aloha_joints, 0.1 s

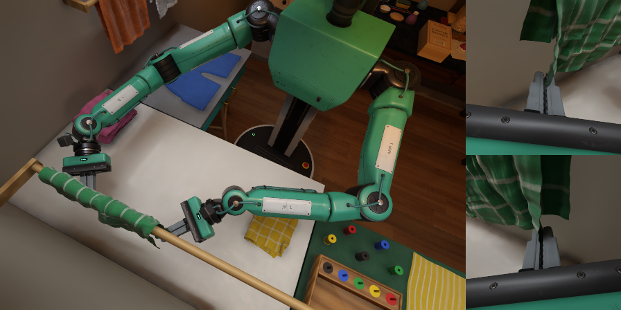R joints 60 37 -43 58 -66 43 -61, 874 -305 993, 68 69 -25, 71 -70 0, 2. L joints 74 16 -81 76 14 -32 64, 830 -67 988, 83 -49 -27, -51 -86 0, 2. Torso joints 597. Base. Camera 866 102 1664, -45 -21 -87, -56 83 9
[1.290, 0.284, -1.422, 1.334, 0.241, -0.562, 1.116, 0.02, 1.049, 0.649, -0.754, 1.005, -1.157, 0.758, -1.063, 0.02, 0.597, 0.000, 0.000, 0.000]

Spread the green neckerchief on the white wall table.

[1.267, 0.296, -1.389, 1.375, 0.239, -0.585, 1.149, 0.04, 1.036, 0.675, -0.759, 1.048, -1.148, 0.750, -0.992, 0.04, 0.597, 0.000, 0.000, 0.000]
